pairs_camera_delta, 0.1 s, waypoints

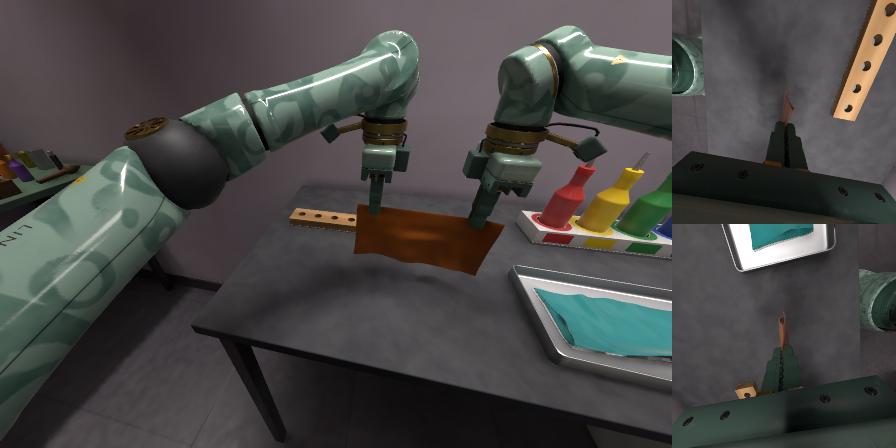R 245 -8 390, -1 83 56, -24 54 -80, 2. L 74 -34 427, 0 82 57, 25 -55 80, 2. Base. Camera 1233, 0 -82 -57

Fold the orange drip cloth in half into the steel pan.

R: position x=+17 y=+1 z=+0 rotation rx=+0.3 ry=+1.2 rz=-0.1 grip=-1 | L: position x=+17 y=+1 z=+0 rotation rx=+0.1 ry=+0.4 rz=+0.4 grip=+2 | base forward=+0 left=+0 turn_left=+0.0
